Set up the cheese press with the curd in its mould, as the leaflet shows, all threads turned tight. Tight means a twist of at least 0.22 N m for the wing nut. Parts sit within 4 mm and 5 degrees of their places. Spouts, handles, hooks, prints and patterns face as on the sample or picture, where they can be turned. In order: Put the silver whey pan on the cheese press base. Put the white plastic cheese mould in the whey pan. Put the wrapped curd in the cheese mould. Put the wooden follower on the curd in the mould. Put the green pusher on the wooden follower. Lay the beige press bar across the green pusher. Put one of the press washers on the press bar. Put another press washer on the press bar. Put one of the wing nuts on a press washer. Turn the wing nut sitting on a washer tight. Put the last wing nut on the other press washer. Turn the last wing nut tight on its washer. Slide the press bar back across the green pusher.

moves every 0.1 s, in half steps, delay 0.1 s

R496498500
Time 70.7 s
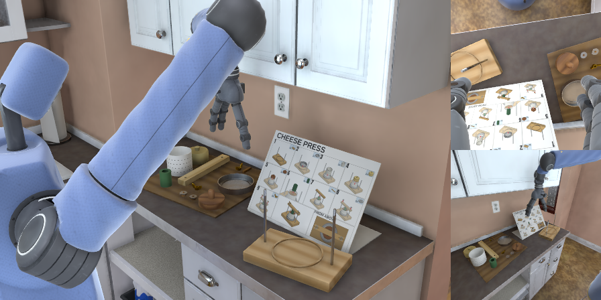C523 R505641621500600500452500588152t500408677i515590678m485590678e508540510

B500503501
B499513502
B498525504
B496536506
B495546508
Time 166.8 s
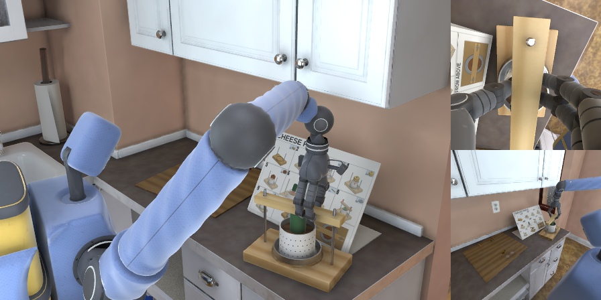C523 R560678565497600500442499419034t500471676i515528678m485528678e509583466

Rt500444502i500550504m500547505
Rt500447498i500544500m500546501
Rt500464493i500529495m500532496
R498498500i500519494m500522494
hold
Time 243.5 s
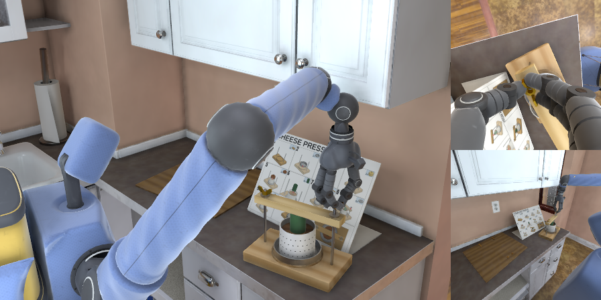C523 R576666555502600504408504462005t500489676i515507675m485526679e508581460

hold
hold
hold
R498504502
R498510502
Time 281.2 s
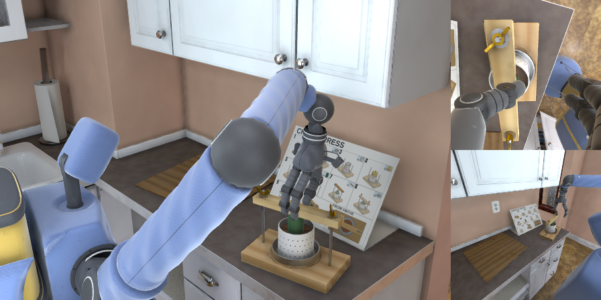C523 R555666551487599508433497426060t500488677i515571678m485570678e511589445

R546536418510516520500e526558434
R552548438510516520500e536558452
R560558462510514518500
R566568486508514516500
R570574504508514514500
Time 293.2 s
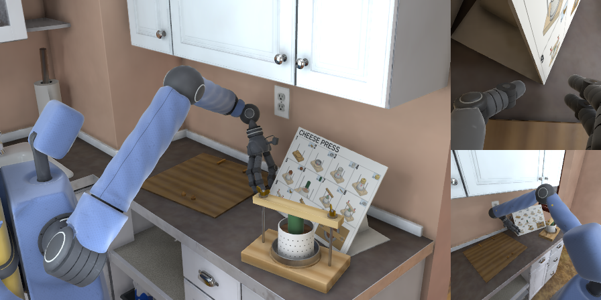C523 R540712677524588460439482423060t500488677i515571678m485570678e471601615

hold
hold
R504498490
R510498476
R512498468
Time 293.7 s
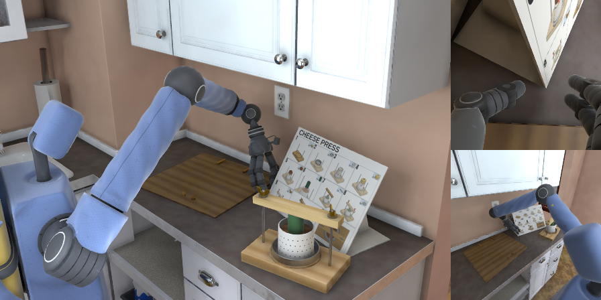C523 R541712675525588460439482422060t500488677i515571678m485570678e473600613

R512496464
R510496464
R508496468
R496498474e502492488
R484498478498498500500e498490486
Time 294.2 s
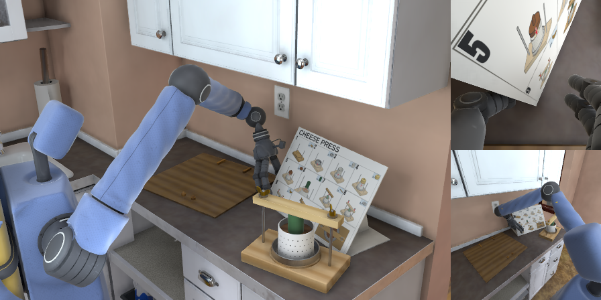C523 R545712666525589461439483422060t500488677i515571678m485570678e476596605

R472496480498494500500e502488480
R468496480500494500500e502484474
R464498478500492500500t500504499
R460498476500492500500t500506498
R460498476500492500500t500508497
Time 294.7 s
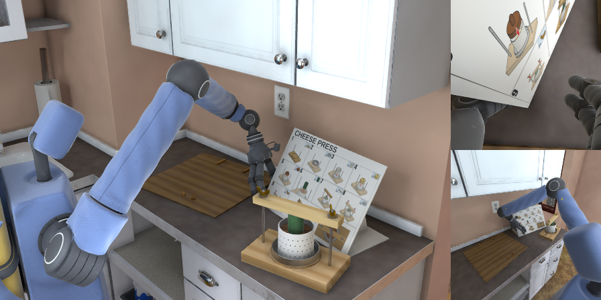C523 R538712660527588462444482419062t500486677i515571678m485570678e475591596

R462496474500492500500t500509496
R468496478500492500500t500507497
R476496482500494502500t500504498
R482496490500496502500t500500499
R488496494t500496501
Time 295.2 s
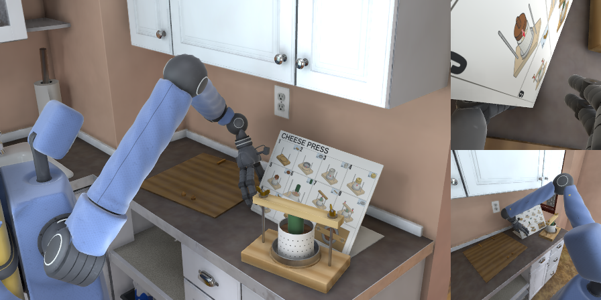C523 R530712654530588464450482415056t500492675i515571678m485570678e475586589

R492496498t500492503
Rt500491503
Rt500496502
Rt500502500
R498498502t500487500i500475500m500475500
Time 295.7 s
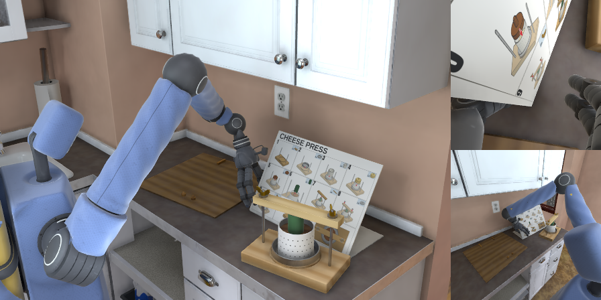C523 R529711653530588464450482415065t500483678i515571678m485570678e475586588

R494498514t500460499i500483500m500484500
R488498528t500458500i500497500m500497500
R478496536t500464498i500511500m500511500
R470496536t500481498e482506534
R458494532i500505499
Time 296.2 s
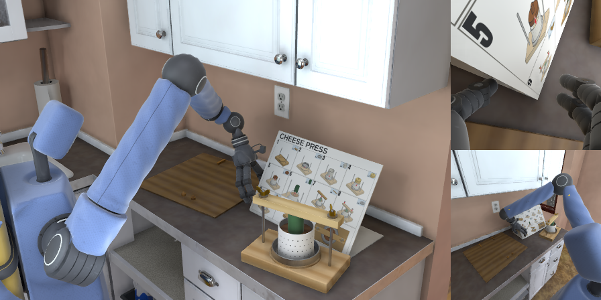C523 R526711659530588464450482415101t500439678i515562679m485562679e472587594

R448492526
R438488510502500500500
R432484492506502502500
R426474472510504506500
R426468454514506508500e519470408
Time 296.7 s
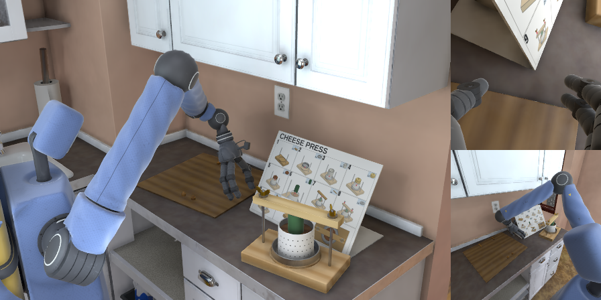C523 R510709662529589466450484415109t500433676i515565678m485565678e469583589

R428462444518508510500e523470388
R432456442518508510500
R438452442516506510500
R444448442516506510500
R450444446516508510500
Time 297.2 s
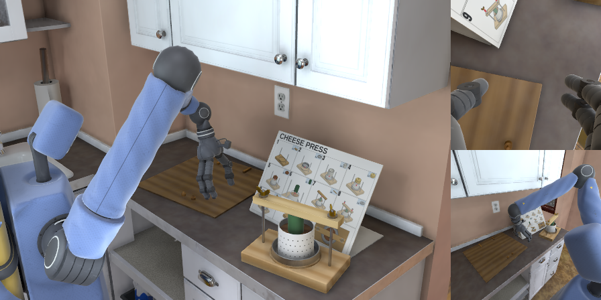C523 R492698647521596480446494416109t500433676i515565678m485565678e473575556

R456444450514506510500e509492390
R466454462512504508500e502496414
R476466474508504506500
R488482488
hold
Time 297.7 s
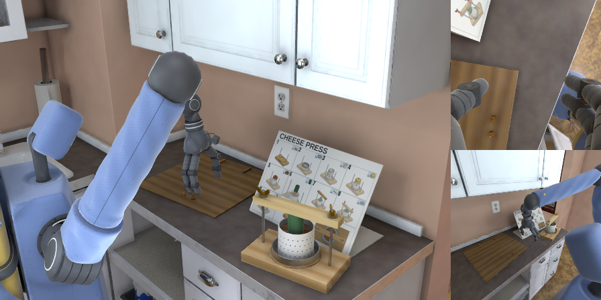C523 R483686636515598490442501418109t500433676i515565678m485565678e473574535

hold
hold
hold
R496498500
hold
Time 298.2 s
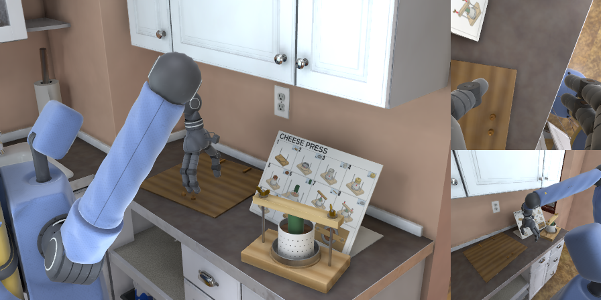C523 R483686636514598490442500419109t500433676i515565678m485565678e473574535

hold
hold
hold
hold
hold
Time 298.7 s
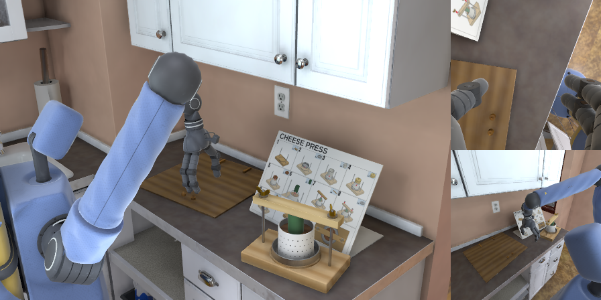C523 R483686636514598490442500418109t500433676i515565678m485565678e473574536

hold
hold
hold
hold
hold
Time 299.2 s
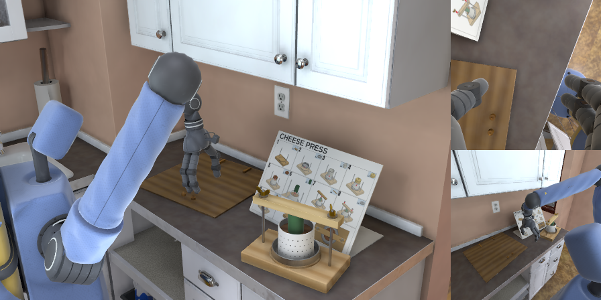C523 R483686636514598490442500418109t500433676i515565678m485565678e473574536

done
